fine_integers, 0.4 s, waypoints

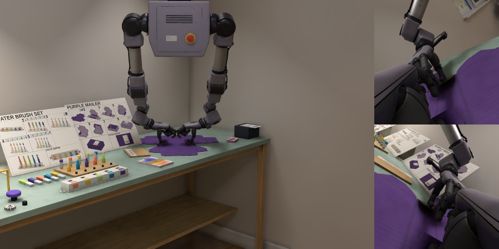R 419 -31 31, 3 43 -90, 6 90 43, 23, tips 15 20 107, 23 71 109, 5 44 74, -11 40 66, -27 37 60. L 416 50 31, 9 -41 -91, -18 89 -42, 23, tips 16 -19 108, 23 -72 109, 5 -44 75, -11 -40 66, -27 -38 60. Base. Camera -2454 34 693, 98 -3 -19, -3 -100 0
41947,-3111,3100,1104,30455,6820,2268,1527,1977,10749,2313,7129,10932,500,4360,7429,-1130,4008,6631,-2701,3747,5991,41565,4959,3061,-3000,30099,-6624,2350,1552,-1912,10763,2316,-7163,10934,500,-4360,7464,-1129,-3996,6642,-2705,-3766,5994,0,0,0

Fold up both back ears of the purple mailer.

41851,-2283,2135,1078,30315,6747,2552,1534,1931,10804,2393,7665,11013,500,4405,7402,-1126,4055,6607,-2702,3748,6012,41581,4214,2132,-2993,30040,-6639,2547,1523,-1914,10817,2395,-7636,11015,500,-4405,7438,-1134,-3945,6605,-2705,-3764,6025,-5,14,-2
